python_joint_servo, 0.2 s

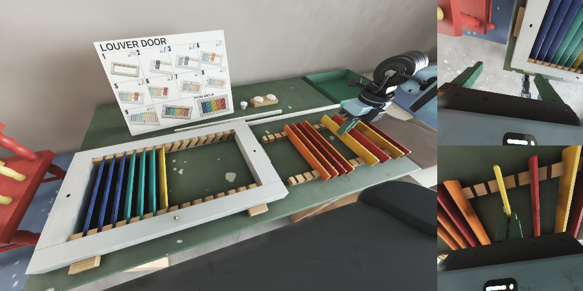R joints 135 85 -104 98 -89 91 13, 433 -543 894, -1 0 -100, 0 -100 0, 5. L joints 148 79 -90 131 113 -107 55, 341 351 1029, 0 0 -100, 0 -100 0, 110. Torso joints 362. Base. Camera 204 -22 1257, 61 -18 -77, -28 -96 0
right.servo_j([2.355, 1.489, -1.816, 1.716, -1.551, 1.584, 0.223])
right.gripper.move(0.005)
left.servo_j([2.584, 1.385, -1.563, 2.286, 1.968, -1.870, 0.963])
left.gripper.move(0.110)
torso.move(0.362)
base.move(0.000, 0.000, 0.000)

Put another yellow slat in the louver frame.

right.servo_j([2.441, 1.476, -1.810, 1.730, -1.508, 1.667, 0.253])
right.gripper.move(0.000)
left.servo_j([2.580, 1.386, -1.561, 2.286, 1.967, -1.869, 0.962])
